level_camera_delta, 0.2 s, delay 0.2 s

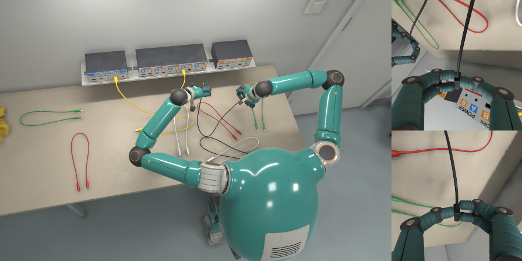R 361 1233 810, -13 92 37, -63 -36 69, 5, tips 0 -11 129, 12 11 131, -12 11 131. L 151 1168 808, 51 61 61, -86 40 32, 5, tips 0 12 130, 12 -9 131, -12 -10 130. Base. Camera 1347, 9 89 45, 100 -10 0

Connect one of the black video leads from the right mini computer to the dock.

R491464503519461537495t500522481i500479485m500480486 L449475473509468453495t500477480i500521482m500517491 B500500500
